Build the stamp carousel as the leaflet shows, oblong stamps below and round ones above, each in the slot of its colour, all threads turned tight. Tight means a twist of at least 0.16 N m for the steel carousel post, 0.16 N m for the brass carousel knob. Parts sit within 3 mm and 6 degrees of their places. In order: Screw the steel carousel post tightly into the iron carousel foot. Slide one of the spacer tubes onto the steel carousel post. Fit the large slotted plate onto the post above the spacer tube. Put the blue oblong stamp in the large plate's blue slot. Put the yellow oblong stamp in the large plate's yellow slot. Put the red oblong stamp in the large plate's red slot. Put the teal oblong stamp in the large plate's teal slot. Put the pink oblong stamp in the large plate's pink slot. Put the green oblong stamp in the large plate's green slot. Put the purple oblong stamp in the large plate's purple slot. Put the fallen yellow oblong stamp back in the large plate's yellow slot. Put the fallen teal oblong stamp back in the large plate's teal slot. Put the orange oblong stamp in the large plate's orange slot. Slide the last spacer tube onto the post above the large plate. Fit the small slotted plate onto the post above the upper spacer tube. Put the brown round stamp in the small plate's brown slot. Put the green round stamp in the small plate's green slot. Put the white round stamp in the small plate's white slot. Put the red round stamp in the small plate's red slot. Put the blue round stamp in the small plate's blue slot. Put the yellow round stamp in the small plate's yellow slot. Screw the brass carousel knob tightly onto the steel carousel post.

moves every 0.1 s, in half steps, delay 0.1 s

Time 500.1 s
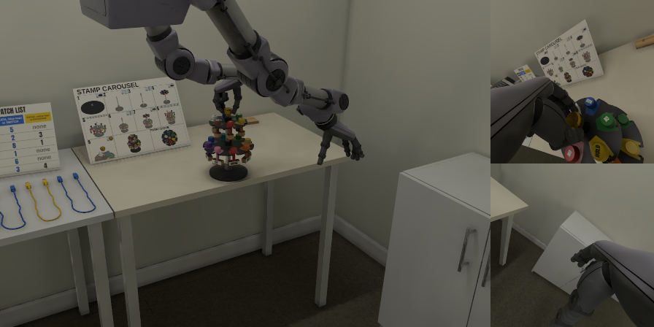C524 R571650611500600500588500548096t515488623i526605624m505606625r484606622l460602603e511566536 L487636683500600500583500444026t515474624i522434625m505434625r488457555l472460551e451578615

L500500500502606499500
L500500500502608499500
L500500500499608498500
L500500500499606498500
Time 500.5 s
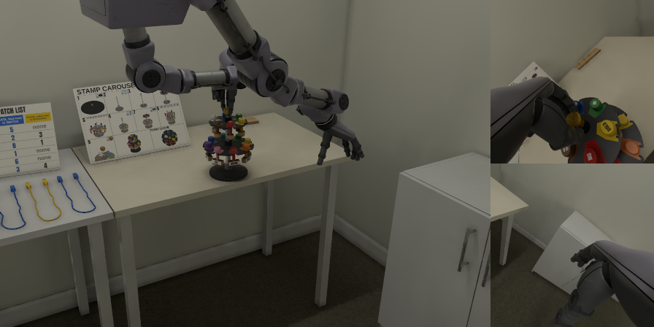C524 R571651611500600500588500548096t515488623i526605624m505606625r484606622l460602603e511566536 L487636683499600500519500402025t515474624i522434625m505434625r488457555l472460551e432584606

L500500500500606500500
L500500500500608500500
L498500501499606498500
L498500501498606497500
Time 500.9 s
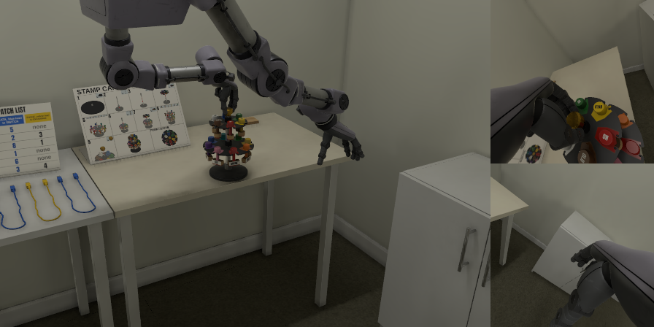C524 R571650611500600500588500548096t515488623i526605624m505606625r484606622l460602603e511566536 L487636683499600501444500417025t515474624i522434625m505434625r488457555l472460551e412583611

L498500501497608499500
L498500501497608499500
L498500501497606499500
L498500501497606499500
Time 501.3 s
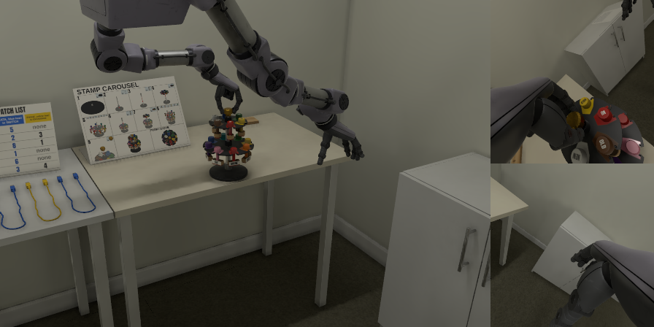C524 R571650611500600500588500548096t515488623i526605624m505606625r484606622l460602603e511566536 L487636683500600501402500481025t516474624i522434625m505434625r488457555l472460551e402575626

L498500501496606500500
L498500501497606502500
L498500501498606501500
L498500501498610501500t499490498m500505499
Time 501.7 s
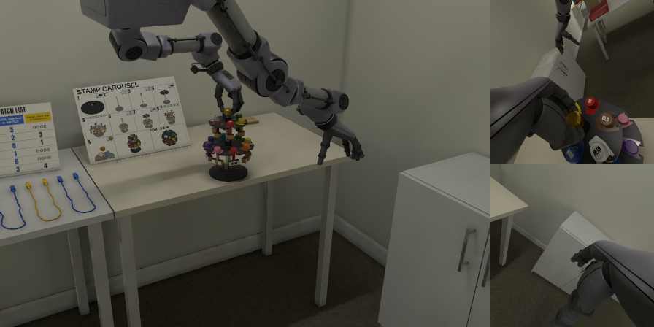C524 R571650611500600500588500548096t515488623i526605624m505606625r484606622l460602603e511566536 L487636683500600502417499556025t516474624i522433626m505434625r488457555l472460551e414569639

L499500503497608502500
L498500501498606504500
L498498501498602504500
L499498498498586504500
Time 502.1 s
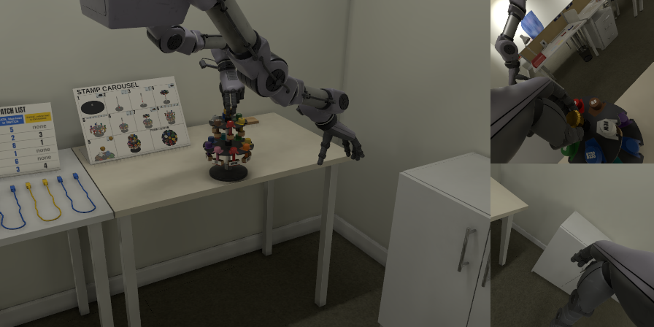C524 R572650611500600500588500548096t515488623i526605624m505606625r484606622l460602603e511566536 L487636683502600501471499596025t516473624i522432626m505434625r488457555l472460551e442564644

L499496498499564506500t499494499i500507499m500505499
L499496498500536504500t500498500i500502500m500502500
Lt501500500i500499500m500499500
Lt501500500
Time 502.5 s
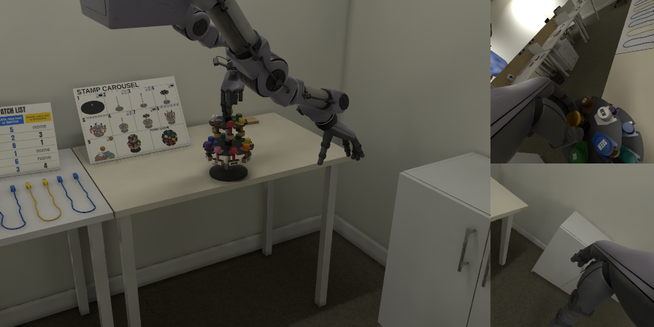C524 R572650611500600500588500548096t515488623i526605624m505606625r484606622l460602603e511566536 L487636683501600501520499598026t515473624i522432626m505433626r488457555l472460551e461554644

Lt500501500i500499500
Li500499500m500499500
Lt500503500i500497500m500497500
Lt500505499i500496499m500495499
Lt500504500r500500501
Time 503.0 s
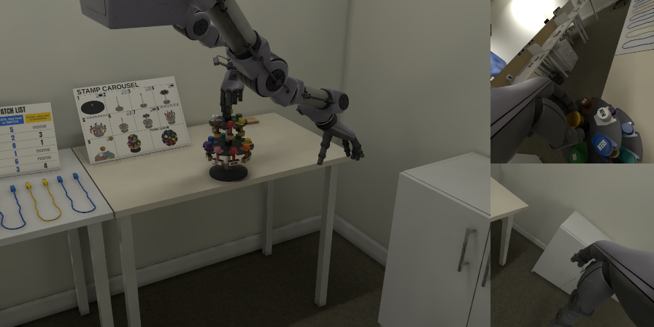C524 R571650611500600500588500548096t515488623i526605624m505606625r484606622l460602603e511566536 L487636683500600500519500598031t515476624i523429626m505430626r488457555l472460551e461554644

Lt500502500m500498500r500502505l500501504
L500500500500496500500r500502507
L500500500500478500500r500502508l500501504
L498502501500456500500i500501500l500501504
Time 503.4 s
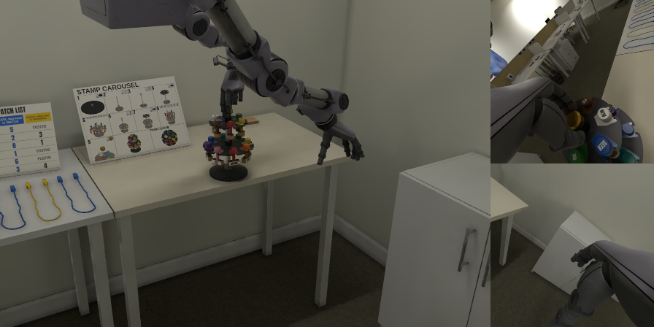C524 R572650611500600500588500548096t515488623i526605624m505606625r484606622l460602603e511566536 L487636683500600500516500599037t515479624i523426625m505427625r489459561l473461554e461554644

L497502499500428500500r500501504l500501504
L498502501499406498500r500500502l500501504
L497500499499396498500
L499498498499392498500
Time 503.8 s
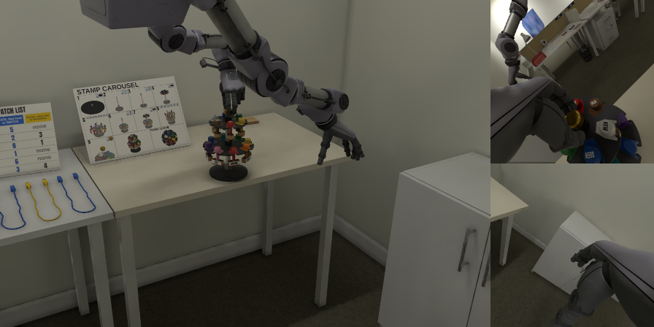C524 R571650611500600500588500548096t515488623i526605624m505606625r484606622l460602603e511566536 L487636684499600501470499595037t515479624i523427625m505427626r489460565l473462558e443563644

L501500494499390498500
L500500496500392496500
L501500497500392496500
L501500497501392497500
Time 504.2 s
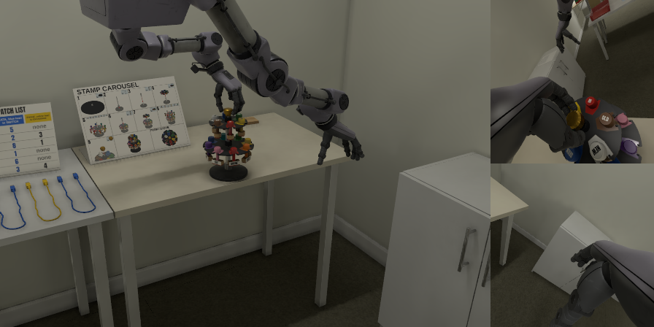C524 R571650611500600500588500548096t515488623i526605624m505606625r484606622l460602603e511566536 L487636683499600500407499538037t515479624i523427625m505427626r489460566l473462559e414569639

L502500499501392497500
L503500498501392497500
L502500499502394499500
L502500499502392499500
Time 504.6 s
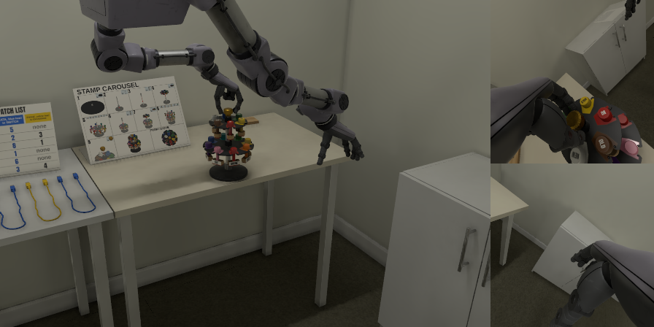C524 R571650611500600500588500548096t515488623i526605624m505606625r484606622l460602603e511566536 L487636683499600499408499461037t515479624i523427625m505427626r489460566l473462559e402575627

L502500499504392500500
L503500501503392501500
L503500501503390501500
L503500501503394501500
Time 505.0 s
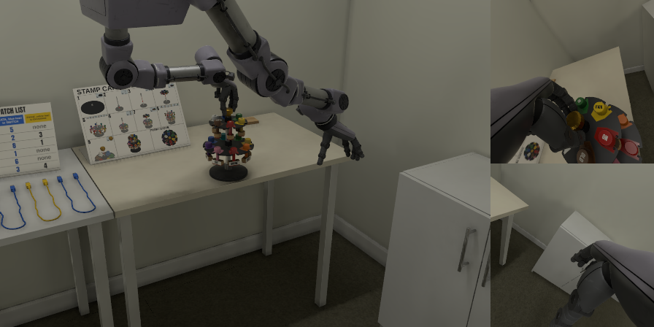C524 R571650611500600500588500548096t515488623i526605624m505606625r484606622l460602603e511566536 L487636683501600499463499407037t515479624i523427625m505427626r489460566l473462559e412583611

L503500501501394502500
L503498501501390502500
L501498502501390502500
L500500500499392503500
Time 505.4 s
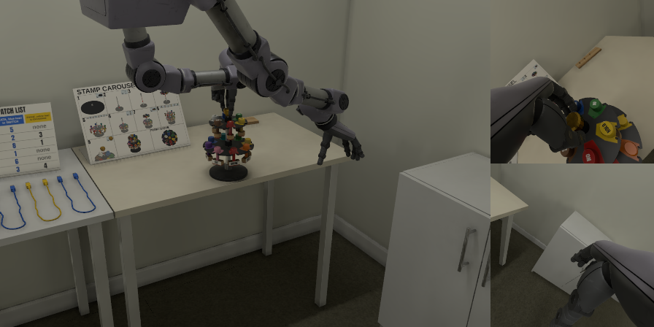C524 R571650611500600500588500548096t515488623i526605624m505606625r484606622l460602603e511566536 L488636683501600500540499408037t515479624i523427625m505427626r489460566l473462559e432584607

L500500500499392503500
L500498500499398503500
L500496500499414503500
L498496501499436503500t500499500i500501500m500502500
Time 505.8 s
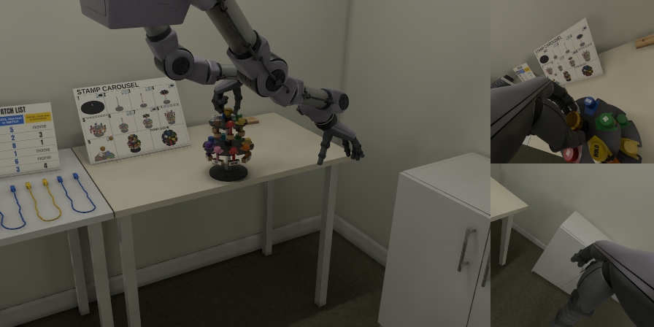C524 R571650611500600500588500548096t515488623i526605624m505606625r484606622l460602603e511566536 L487636683501600500592499461037t515479624i523427625m505427626r489460566l473462559e451578615

L499500498499466503500t500496500i500504500m500506500
L500500500
Lt500496500i500504500m500506500
Lt500496500i500504500m500506500
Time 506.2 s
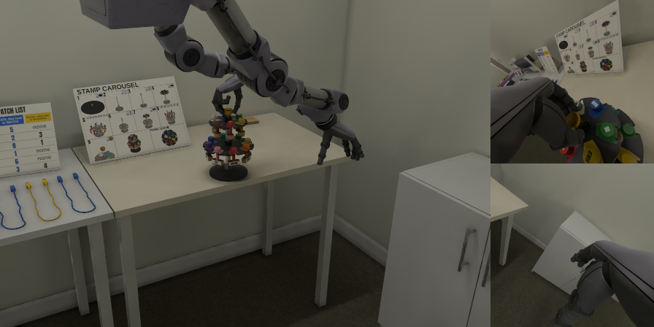C524 R571650611500600500588500548096t515488623i526605624m505606625r484606622l460602603e511566536 L487636683500600500598500481029t515476624i522431625m505432626r489460566l473462559e458573620

Lt500501500i500504500m500501499
Li500504500m500500499
Lt500497500i500500499m500503499
Lt500491499i500501500m500506499r500500499l500500499
Lt501490498i500503499r500500497l500500497
Lm500506498
Lt501491498i500505499m500507498r500500497
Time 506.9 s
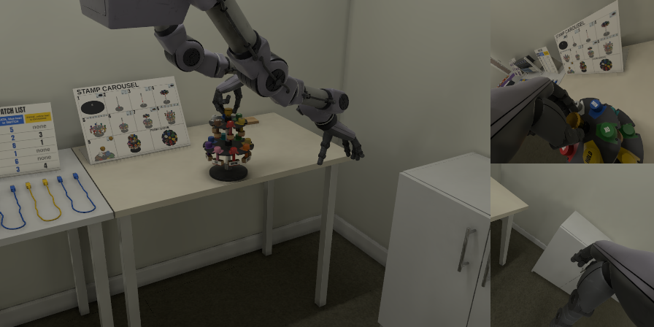C524 R571650611500600500588500548096t515488623i526605624m505606625r484606622l460602603e511566536 L487636683500600500598500481026t515475625i522433625m505434626r489460564l473462558e458573620

Lr500500497l500500498
Ll500500498
Lr500500497l500500498
L500500500500504500500r500499497l500500498
L500500500500522500500
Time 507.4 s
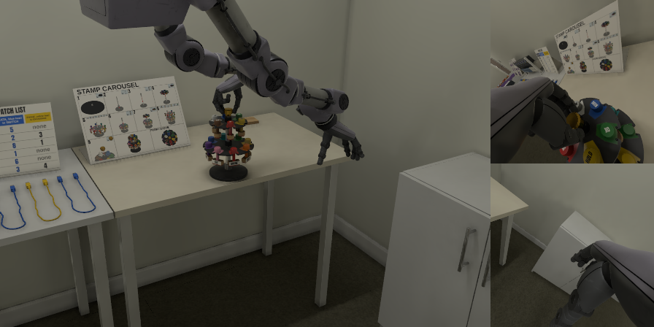C524 R571650611500600500588500548096t515488623i526605624m505606625r484606622l460602603e511566536 L487636684500600500598500481026t515475624i522434625m505435626r489460560l473462555e458573620

L502500499500544500500r500499498l500499498
L502500499499572498500
L502502499499596498500t500491498r500499498l500499498
L502502499502606499500t499490498
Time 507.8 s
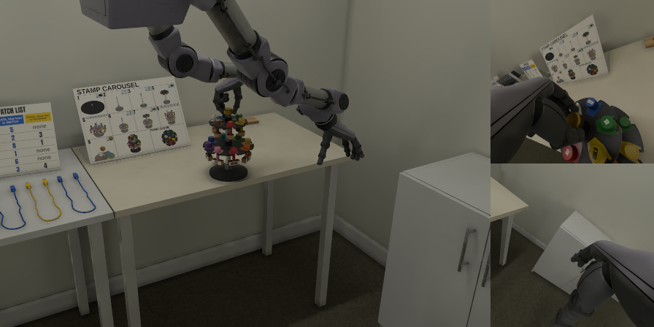C524 R571650611500600500588500548096t515488623i526605624m505606625r484606622l460602603e511566536 L487636683500600499588500452026t516475624i522434625m505435626r488459557l473461553e451578615

L502500499502608499500t499489498m500507497r500499499l500499499
L500500500500606500500t500488497i500505499m500508497
L499502498500606500500l500499499
L499502498501606497500
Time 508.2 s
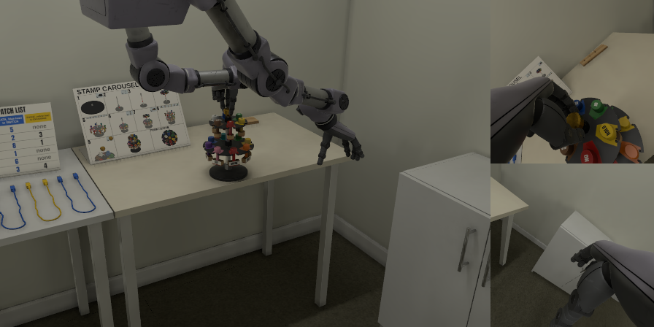C524 R571650611500600500588500548096t515488623i526605624m505606625r484606622l460602603e511566536 L488636683499600500528500404025t515475625i522434625m505435626r488457556l472461551e432584607

L499500498499606498500t500488497
L499500498499606498500
L500502500499608498500
L497502499499608498500
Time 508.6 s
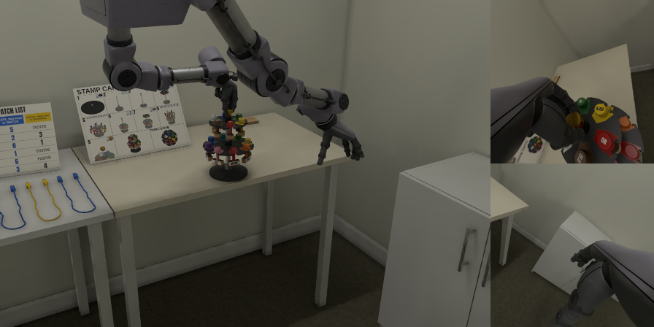C524 R571650611500600500588500548096t515488623i526605624m505606625r484606622l460602603e511566536 L488636683499600500461500408025t516475624i522434625m505435626r488457556l472460551e412583611

L497500499497604499500
L498502501497604499500
L498502501497606499500
L498500501497608499500
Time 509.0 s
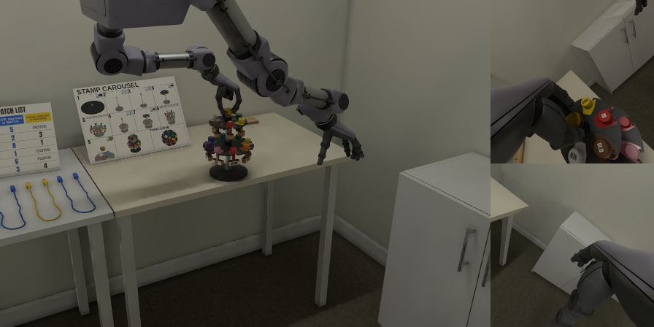C524 R571650611500600500588500548096t515488623i526605624m505606625r484606622l460602603e511566536 L488636683499600501404500472025t516475624i522434625m505435626r488457556l472460551e403575626

L498500501497608499500
L498500501497606499500
L497500502497606502500
L498500504497606502500t498488497
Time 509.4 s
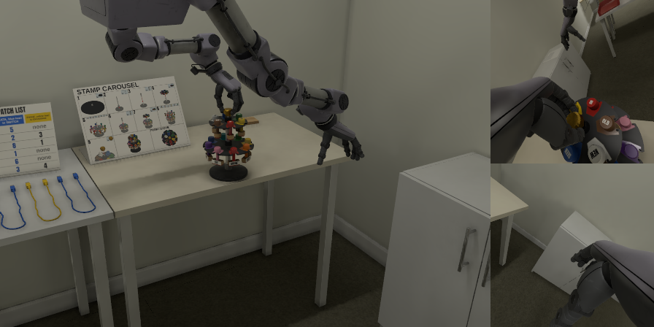C524 R571650611500600500588500548096t515488623i526605624m505606625r484606622l460602603e511566536 L487636683500600502408499539025t516475624i522434625m505435626r488457556l472460551e414570639

L499500503497606502500
L499500503499608503500
L498500501499604503500
L500498500499588503500t498491498i500507498m500509497
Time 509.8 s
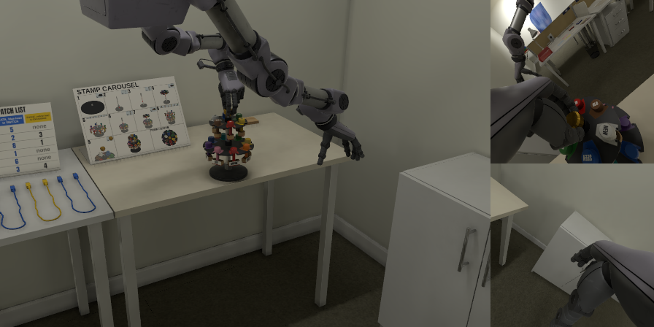C524 R571650611500600500588500548096t515488623i526605624m505606625r484606622l460602603e511566536 L487637683501600501471499596024t516473624i522433625m505434626r488457556l472460551e442564644

L502496499498564504500t499493499i500505499m500507498
L502498499499534503500t500498500i500502500m500503500
L502498499499512503500t501500500i500499500m500499500
L499498498
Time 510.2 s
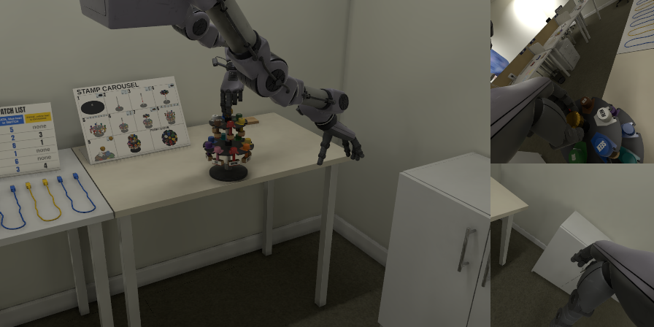C524 R572650611500600500588500548096t515488623i526605624m505606625r484606622l460602603e511566536 L487637683501600500519500598025t516474624i522433626m505434626r488457556l472460551e461554644

Lt500501500i500499500
Li500499500m500499500
Lt499503500i500497500m500497500
Lt499505500i500495500m500493500r500501503l500501502
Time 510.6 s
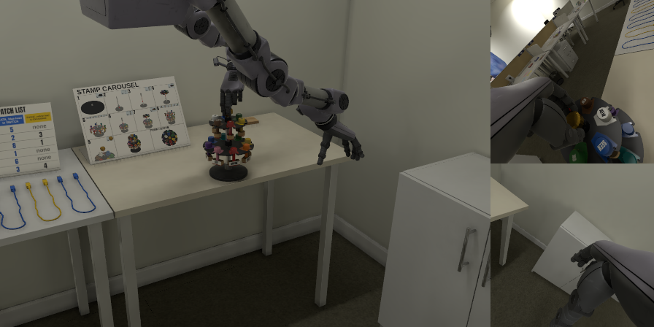C524 R571650611500600500588500548096t515488623i526605624m505606625r484606622l460602603e511566536 L487636683500600500520500598029t516475624i522431626m505432626r488457556l472460551e462554644

Lt499505500m500495499r500502506l500501504
Lt500503500i500498500r500503507l500501504
L500500500500496500500t499500500r500501506l500501505
L500500500500478500500t500499500r500500504l500501505
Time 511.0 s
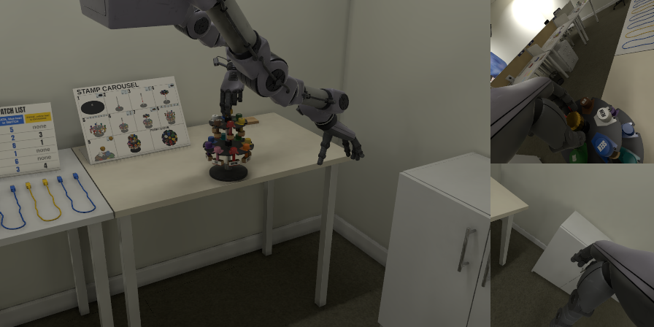C524 R571650611500600500588500548096t515488623i526605624m505606625r484606622l460602603e511566536 L487636683500600500520500598038t515480624i523427626m505427625r489460562l473461554e462554644

L500500500500454500500r500500503
L498502501500426500500
L498502501502404499500
L499500498502396499500l500500501
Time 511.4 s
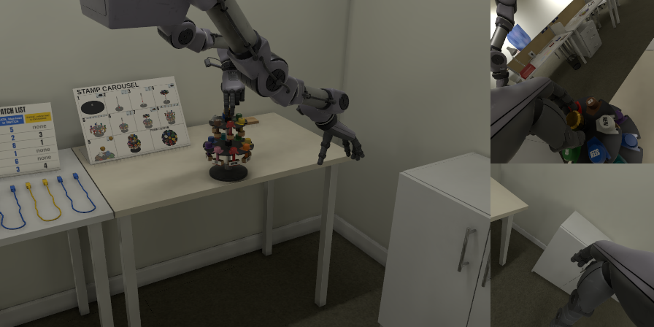C524 R572650611500600500588500548096t515488623i526605624m505606625r484606622l460602603e511566536 L487637683500600500487500599037t515479624i523427626m505427625r489460566l473462559e450560644

L500498496499394498500
L501498497498392497500
L502500499500392496500
L502500499500392496500
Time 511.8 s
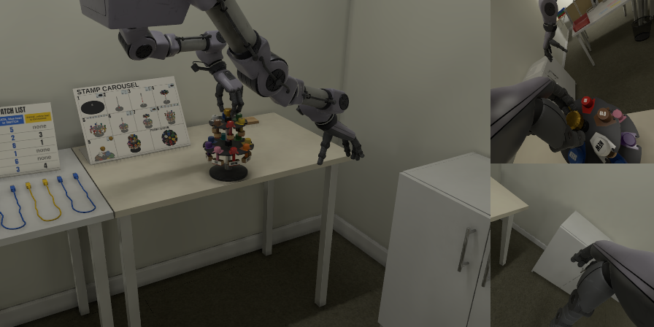C524 R571650611500600500588500548096t515488623i526605624m505606625r484606622l460602603e511566536 L487636683498600501416498554037t515479624i523427626m505427625r489460566l473462560e420569641

L503500498501392497500
L502500499501392497500
L503500498502392496500
L502500499503392498500
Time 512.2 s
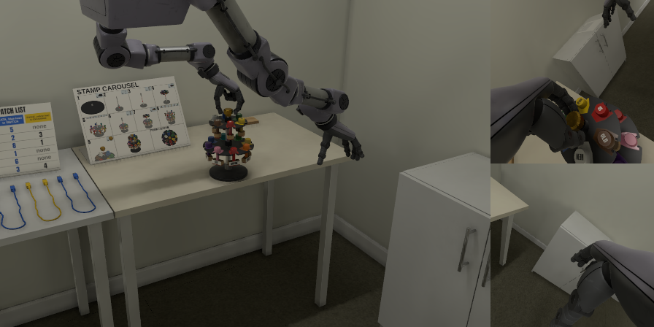C524 R571650611500600500588500548096t515488623i526605624m505606625r484606622l460602603e511566536 L487637683499600499402499478037t515479624i523427626m505427625r489460566l473462560e403573631

L503498501502394499500
L504498502502392499500
L503500501503392501500
L503500501503390501500
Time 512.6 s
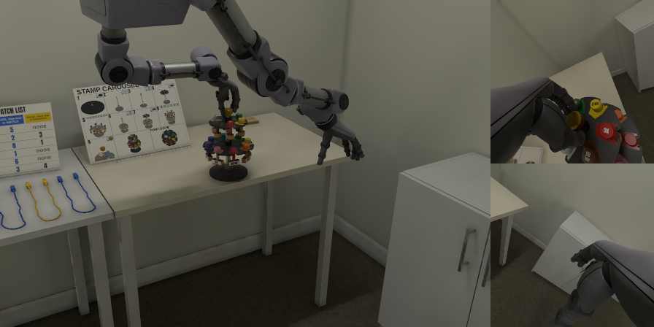C524 R571650611500600500588500548096t515488623i526605624m505606625r484606622l460602603e511566536 L487636683500600499446499416037t515479624i523427626m505427625r489460566l473462560e408581614

L503500501503390501500
L501498502501392502500
L503498501501392502500
L501500502502394503500
